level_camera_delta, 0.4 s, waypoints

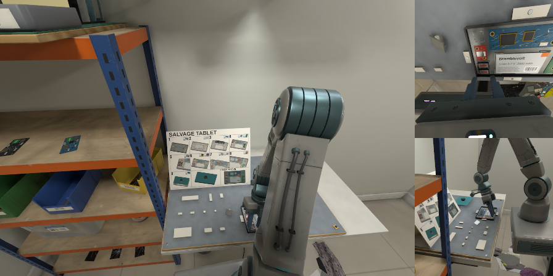R 190 679 304, -10 92 -38, 99 14 7, 29. Base. Camera 731, 0 61 79, 100 0 0

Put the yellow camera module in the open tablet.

R661493503520483496500 B500500500
